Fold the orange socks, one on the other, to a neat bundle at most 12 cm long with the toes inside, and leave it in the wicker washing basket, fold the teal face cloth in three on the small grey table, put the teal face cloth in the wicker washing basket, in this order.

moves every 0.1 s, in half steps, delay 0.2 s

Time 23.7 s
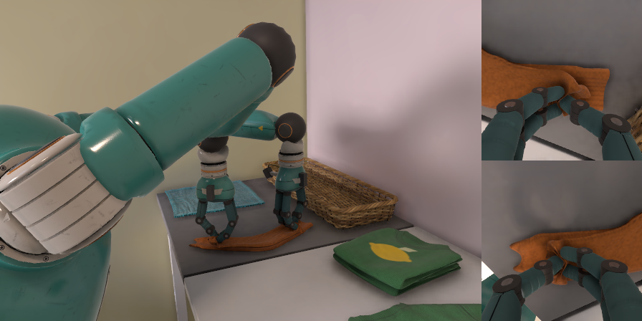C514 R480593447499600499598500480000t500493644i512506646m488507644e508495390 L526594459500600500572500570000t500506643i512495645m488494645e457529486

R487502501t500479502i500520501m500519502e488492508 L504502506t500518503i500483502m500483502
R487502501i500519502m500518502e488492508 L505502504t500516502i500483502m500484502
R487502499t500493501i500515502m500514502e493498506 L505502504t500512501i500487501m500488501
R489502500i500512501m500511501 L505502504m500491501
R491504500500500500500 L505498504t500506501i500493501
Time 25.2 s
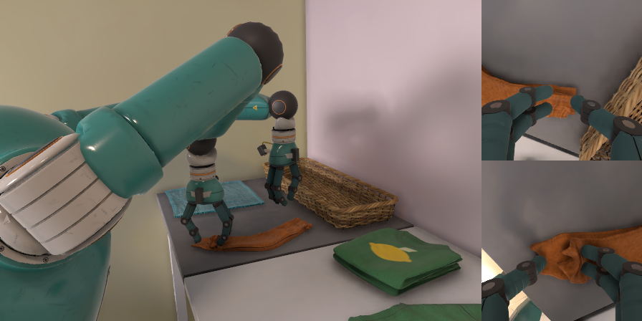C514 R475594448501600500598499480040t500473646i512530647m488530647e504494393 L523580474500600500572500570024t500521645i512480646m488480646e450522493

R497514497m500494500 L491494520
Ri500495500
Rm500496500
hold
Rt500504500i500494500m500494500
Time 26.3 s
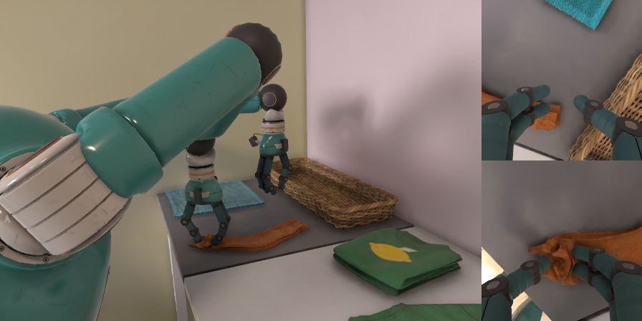C514 R474594448501600500598499480024t500478646i512520646m488519646e504494394 L518577484500600500572500570028t500523646i512478647m488479647e445521498

R492508499t500505500i500495500m500495500
R492508499t500505500i500495500m500495500
R491506500t500505500i500495500m500495500
R491506500i500496500m500496500
R493506501t500508497i500495498m500494498
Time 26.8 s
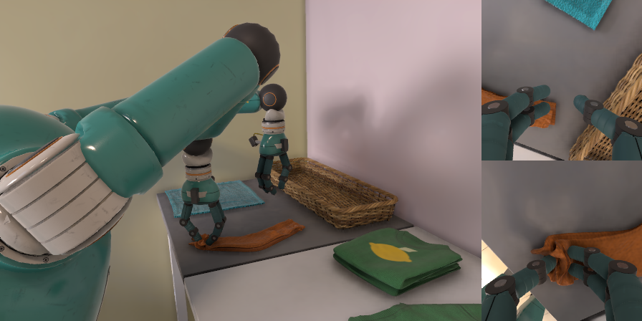C514 R472594449500600500598500480011t500486646i512514646m488514646e503494395 L518577484500600500572500570028t500523646i512478647m488479647e445521498

R493506501t500516492i500489495m500488495
R494506499t500522487i500484492m500483492
Rt500520489i500485494
R498504499
Rt500518490
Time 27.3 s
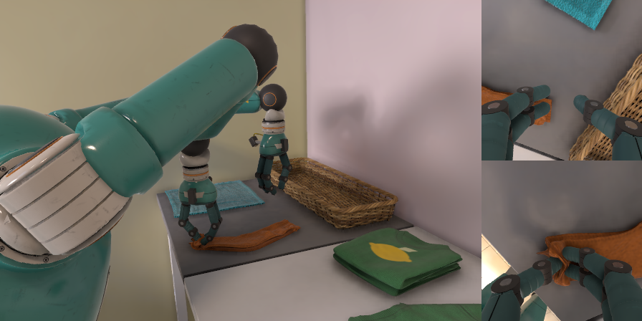C514 R470594449500600500598500480000t500492644i512508645m488509645e503495395 L518577484500600500572500570028t500523646i512478647m488479647e445521498

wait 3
R504496500502496501500
R512484499505490502500
R524470500508480506500
R535460500510470507500
R548460500510460507500
R558464502512452508500
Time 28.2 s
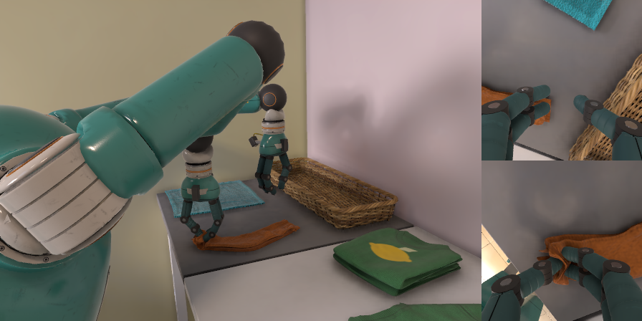C514 R473591449498600503599503488000t500493644i512507645m488508645e506494391 L518577484500600500572500570028t500523646i512478647m488479647e445521498

R565478503510446507500e547524449
R566492504510444507500e541532459
R564508505508448506500
R560520503509456504500
R549526503505472502500
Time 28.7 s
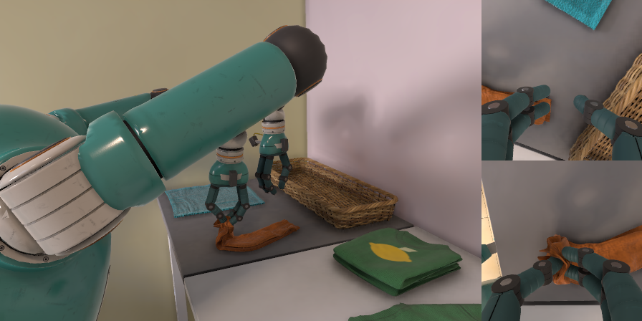C514 R488583450488599510594508532000t500493644i512507645m488508645e519499378 L518577484500600500572500570028t500523646i512478647m488479647e445521498

R537526501502486501500i500487494m500486494
R520520500t500510494i500494497m500493497
R507512499502498496500t500495499i500506500m500505500
R499506497502500495500t500485502i500514502m500514502
R495500496502500495500t500483502i500516502m500516502
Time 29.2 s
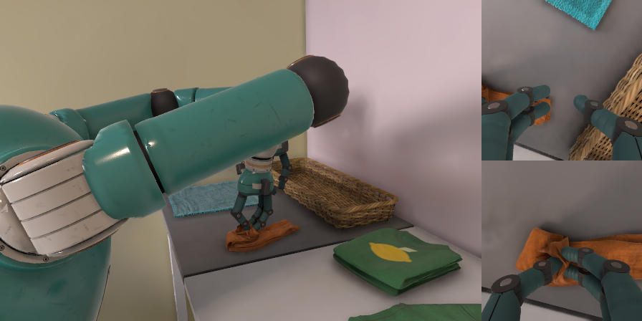C514 R500589450483598510584509553000t500493644i512507645m488508645e524508374 L518577484500600500572500570028t500523646i512478647m488479647e445521498

R493500497503500493500t500486503i500513502
R493500497503500493500t500494501i500506501m500506501
R494500495501500494500
R494500495501502494500
R495498498502502495500m500499500
